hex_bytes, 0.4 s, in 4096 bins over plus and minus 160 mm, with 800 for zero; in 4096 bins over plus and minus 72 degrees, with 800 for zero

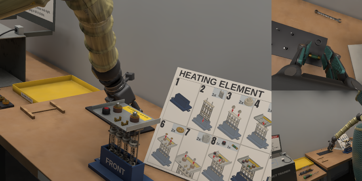R 44 598 1385, 42 84 34, 62 1 -78, 45. Camera 646, 3 34 94, 100 -9 0

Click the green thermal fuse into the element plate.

7BB80786D800800800997
